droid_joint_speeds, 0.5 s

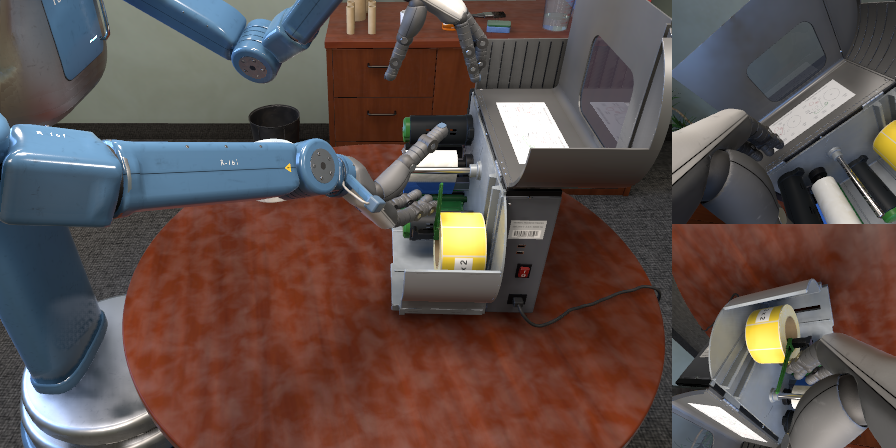R joints 85 58 -110 105 52 -9 -140, 839 -204 303, 78 62 11, 0 18 -98, 136, tips 21 -17 175, 28 149 177, 6 151 177, -18 152 172, -40 149 145. L joints 52 3 -28 92 10 -104 29, 850 35 386, 0 0 -100, -100 0 0, 136, tips 21 15 175, 30 -148 177, 6 -149 178, -18 -150 173, -40 -147 146. Torso joints 454. Camera 736 -1043 822, -7 80 -60, 100 6 -3

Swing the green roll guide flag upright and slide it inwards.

[-0.03, 0.04, 0.05, 0.06, -0.05, -0.03, 0.02, 0.00, -0.002, -0.011, -0.005, 0.004, 0.018, -0.013, 0.000, 0.011, -0.006, 0.000, 0.010, -0.006, 0.001, 0.012, -0.009, 0.00, 0.00, 0.00, 0.00, 0.00, 0.00, 0.00, 0.00, 0.000, 0.000, 0.000, 0.000, 0.000, 0.000, 0.000, 0.000, 0.000, 0.000, 0.000, 0.000, 0.000, 0.000, 0.000, 0.000]
